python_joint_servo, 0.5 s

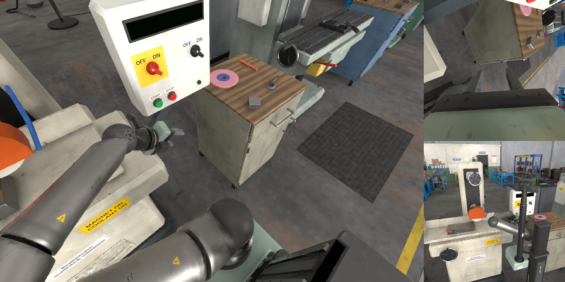R joints -88 64 -101 140 35 39 -24, 372 -73 111, 15 -69 -70, -24 -72 66, 52. Torso joints 481. Base. Camera -12 100 615, 45 -41 -79, -67 -74 0
arm.servo_j([-1.532, 1.120, -1.756, 2.436, 0.615, 0.677, -0.418])
arm.gripper.move(0.052)
torso.move(0.481)
base.move(0.000, 0.000, 0.000)

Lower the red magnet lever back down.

arm.servo_j([-1.719, 1.368, -1.668, 2.239, 0.539, 0.920, -0.223])
